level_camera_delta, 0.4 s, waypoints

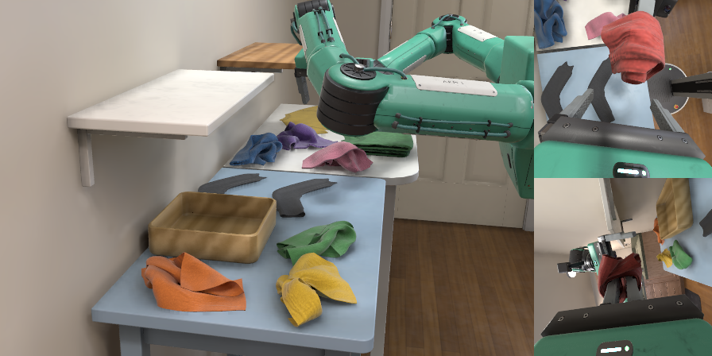R 189 253 1513, -50 -4 -86, -1 100 -5, 12. L 144 277 1447, 21 91 36, 87 0 -50, 106. Base. Camera 1328, 0 31 95, 100 -1 0

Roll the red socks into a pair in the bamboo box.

R500499500501500500501 L510500523500500500504 B500500500
